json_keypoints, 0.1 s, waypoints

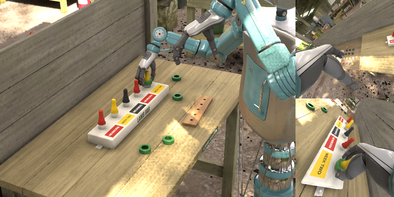R 426 -510 79, -1 -1 -100, 86 51 -1, 52, tips 15 13 125, 23 80 126, 7 80 126. L 458 250 530, 0 0 -100, -100 0 0, 96, tips 15 12 123, 21 -106 124, 4 -106 125. Base. Camera 885 1429 1087, -20 -85 -48, -97 24 -2
{"right": {"points": [426.3, -508.6, 198.6, 394.6, -528.3, 79.0, 456.7, -491.2, 78.3], "thumb": [15.0, 13.0, 124.6], "index": [23.4, 80.4, 125.6], "middle": [6.6, 80.2, 125.8]}, "left": {"points": [457.9, 250.7, 649.8, 400.1, 250.2, 529.7, 516.1, 250.2, 529.9], "thumb": [15.2, 12.0, 123.1], "index": [21.2, -105.7, 124.2], "middle": [4.1, -106.2, 125.3]}, "base": [0.0, 0.0, 0.000]}

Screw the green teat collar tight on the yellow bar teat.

{"right": {"points": [424.5, -512.0, 201.1, 402.8, -541.3, 80.9, 446.9, -482.3, 81.2], "thumb": [14.3, 12.9, 124.6], "index": [23.3, 80.9, 125.6], "middle": [6.5, 80.1, 125.8]}, "left": {"points": [458.4, 250.5, 649.5, 400.4, 250.4, 529.5, 516.4, 250.4, 529.6]}, "base": [0.2, -0.1, 0.000]}
